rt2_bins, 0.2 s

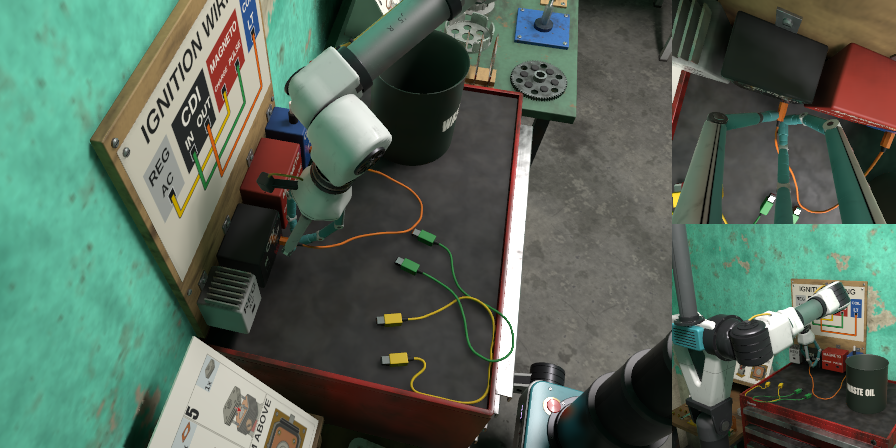R 676 29 65, 32 -2 -95, -16 -99 -3, 4, tips 0 -16 196, 0 4 199, -6 2 199. Camera 457 484 857, 17 -53 -83, -96 -29 -1

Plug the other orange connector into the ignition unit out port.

0 133 126 127 128 128 128 136 128 128 128 128 128 128 128 128 128
